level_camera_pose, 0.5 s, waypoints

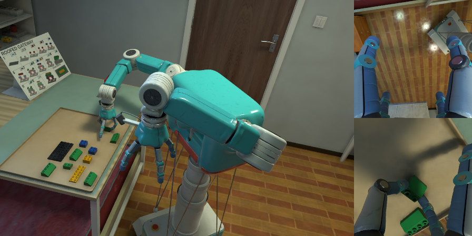R -244 918 1214, 1 100 1, 98 0 -19, 25, tips 0 -19 122, 91 0 113, 0 20 122, -92 0 112. L -4 522 566, 0 100 -1, -47 0 88, 126, tips 0 73 123, 73 0 123, 0 -73 123, -73 0 123. Base. Camera 1702, 8 55 83, 99 -14 0
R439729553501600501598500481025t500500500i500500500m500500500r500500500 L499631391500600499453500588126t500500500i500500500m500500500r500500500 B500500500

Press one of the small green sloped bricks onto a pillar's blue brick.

R439720555501600501595499468010t500523487i489500506m500469480r510500507
